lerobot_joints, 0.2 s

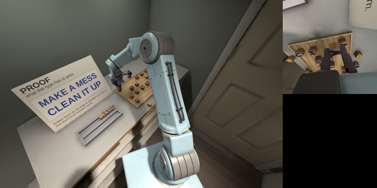R joints 4 40 28 95 -39 59 -103, 583 131 86, -1 0 -100, 86 50 -1, 25. Torso joints 460. Head -18 49. Camera 14 160 645, 63 -21 -75, -31 -95 0
{"j1.pos": 4.4, "j2.pos": 40.4, "j3.pos": 28.0, "j4.pos": 95.4, "j5.pos": -39.0, "j6.pos": 59.1, "j7.pos": -103.0, "grip.pos": 34, "t1.pos": 460.5, "pan.pos": -18.3, "tilt.pos": 48.8}

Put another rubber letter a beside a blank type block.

{"j1.pos": 0.3, "j2.pos": 37.3, "j3.pos": 28.7, "j4.pos": 101.7, "j5.pos": -37.8, "j6.pos": 55.4, "j7.pos": -95.5, "grip.pos": 0, "t1.pos": 460.5, "pan.pos": -18.3, "tilt.pos": 48.8}
